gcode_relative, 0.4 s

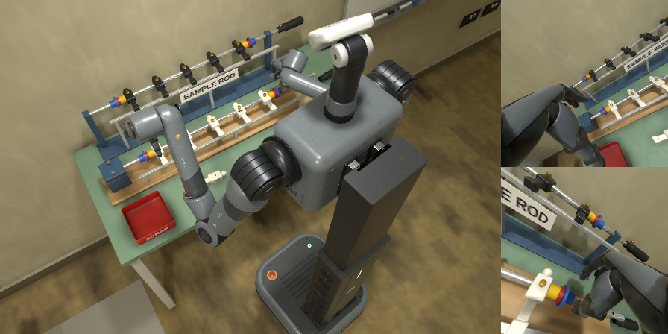R 565 -266 142, 1 0 -100, 94 -33 1, 25, tips 17 18 124, 26 75 125, 6 44 75, -13 40 67. L 469 336 372, 0 0 -100, -100 0 0, 96, tips 17 13 122, 29 -106 123, 6 -107 125, -18 -107 121. Base. Camera -332 512 1390, 44 -30 -85, -61 -79 -4

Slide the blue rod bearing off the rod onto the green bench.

T1 G91 G1 X-0.5 Y-0.5 Z-12.5
